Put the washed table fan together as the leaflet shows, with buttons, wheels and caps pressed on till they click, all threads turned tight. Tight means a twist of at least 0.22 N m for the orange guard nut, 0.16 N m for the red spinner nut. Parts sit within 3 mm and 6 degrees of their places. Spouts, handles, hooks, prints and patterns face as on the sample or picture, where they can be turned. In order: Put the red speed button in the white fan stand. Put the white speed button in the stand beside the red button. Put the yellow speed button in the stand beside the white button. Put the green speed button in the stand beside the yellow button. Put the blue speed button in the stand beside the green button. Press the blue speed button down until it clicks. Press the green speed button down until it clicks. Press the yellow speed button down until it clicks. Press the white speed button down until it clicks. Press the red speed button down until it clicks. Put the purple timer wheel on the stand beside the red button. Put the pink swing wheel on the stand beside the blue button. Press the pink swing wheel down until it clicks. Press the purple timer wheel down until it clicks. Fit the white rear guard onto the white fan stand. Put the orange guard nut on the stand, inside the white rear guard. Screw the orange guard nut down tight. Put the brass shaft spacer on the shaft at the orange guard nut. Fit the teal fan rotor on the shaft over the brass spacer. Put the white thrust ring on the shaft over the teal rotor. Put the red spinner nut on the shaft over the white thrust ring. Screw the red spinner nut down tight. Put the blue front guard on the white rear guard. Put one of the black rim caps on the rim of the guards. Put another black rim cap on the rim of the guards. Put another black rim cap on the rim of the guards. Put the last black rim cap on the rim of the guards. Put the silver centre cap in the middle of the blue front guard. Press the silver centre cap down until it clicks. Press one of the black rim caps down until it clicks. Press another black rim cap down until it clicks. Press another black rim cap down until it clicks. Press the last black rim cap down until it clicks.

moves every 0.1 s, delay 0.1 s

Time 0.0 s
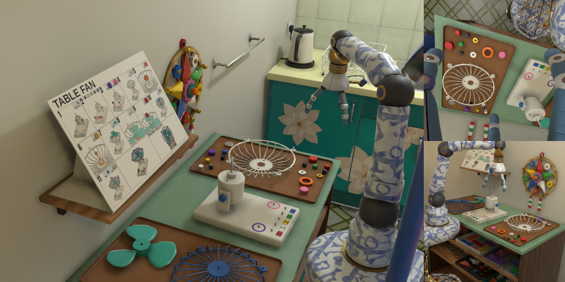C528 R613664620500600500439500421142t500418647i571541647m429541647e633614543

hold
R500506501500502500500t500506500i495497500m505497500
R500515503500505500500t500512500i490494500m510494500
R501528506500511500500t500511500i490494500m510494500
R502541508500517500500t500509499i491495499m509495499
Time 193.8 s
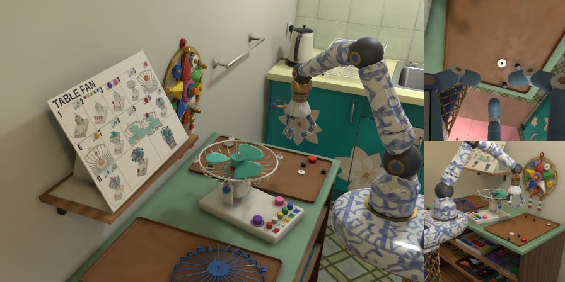C528 R590703644500600500559501580042t500471633i525514633m475514633e621599581

R522551507500501500500
R519549506
R514545504
R508536502501500500500
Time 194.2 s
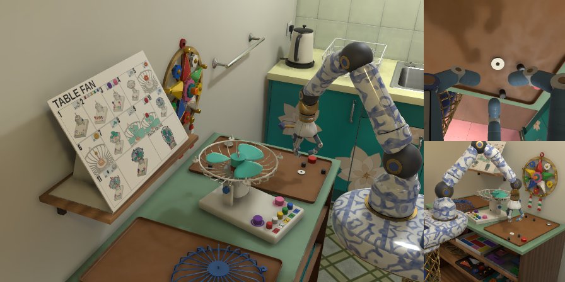C528 R599725647500600499560501580042t500471633i525514633m475514633e617606591

R503524501
R501512500
hold
hold
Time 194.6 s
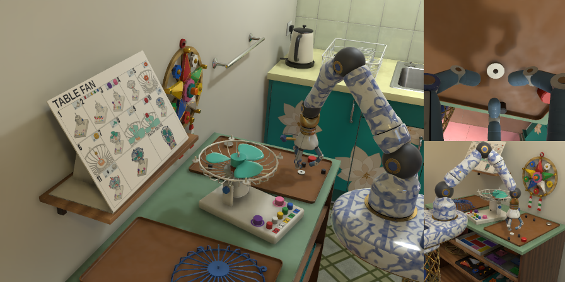C528 R601736648500600500560500580042t500471633i525514633m475514633e615612597

hold
R499506501
R497513502
R497517502
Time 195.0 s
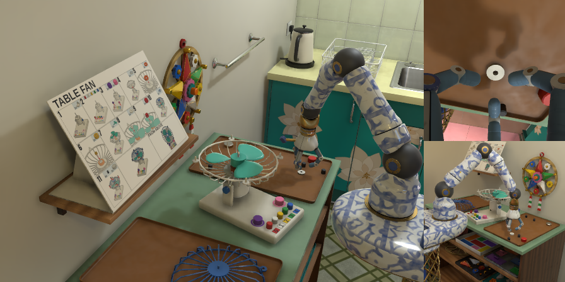C528 R601738648500600500560500580042t500471633i525514633m475514633e615612598

R499517501
R500515500
R500512500
R500506500
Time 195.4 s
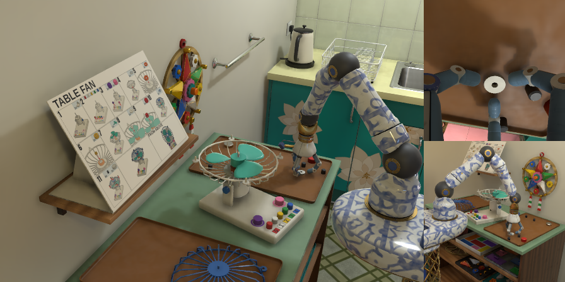C528 R600745649500600500560500580042t500471633i525514633m475514633e613617602

R500502499
hold
hold
Rt500504500i497498500m503498500
Rt500506500i495497500m505497500
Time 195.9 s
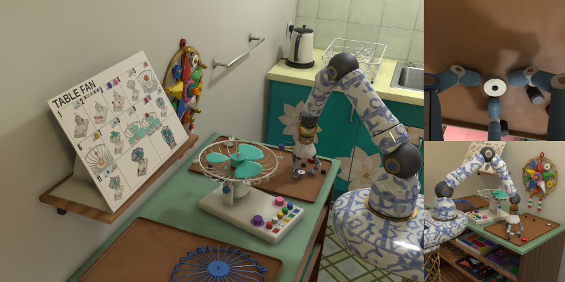C528 R600746648500600500560500580042t500471633i525515633m475514633e612618602

hold
Rt500504500i495497500m505497500
hold
Rt500498499i499499499m501500499
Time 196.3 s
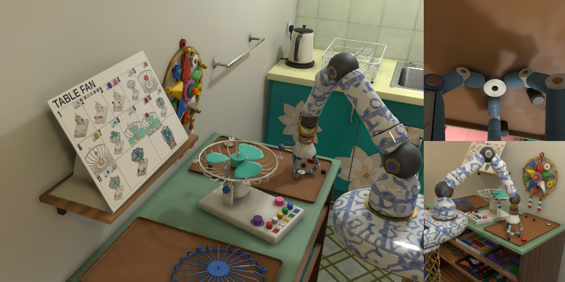C528 R600746648500600500560500580029t500477633i520511633m480511633e612618602

Rt500501499i496498498m504498498
Rt500503498i494497497m506497497
hold
Rt500504499i495497498m505497498
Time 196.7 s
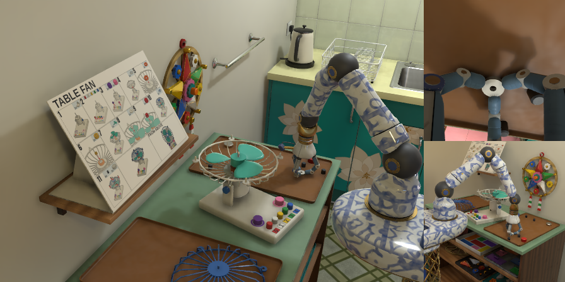C528 R600746648500600500560500580025t500478632i517510632m483510632e612618602

hold
hold
hold
R500490500t500502499i496498498m504498498
